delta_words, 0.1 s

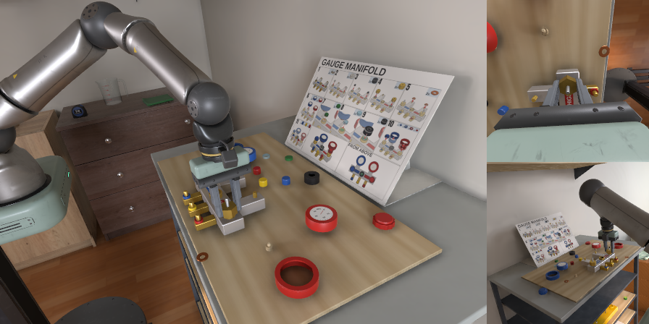R -73 376 519, 3 100 -7, -90 0 -43, 31. Camera 439, -5 46 88, 99 11 0

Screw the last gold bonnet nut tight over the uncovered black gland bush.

R left 1 down 2 cw 29 close 10
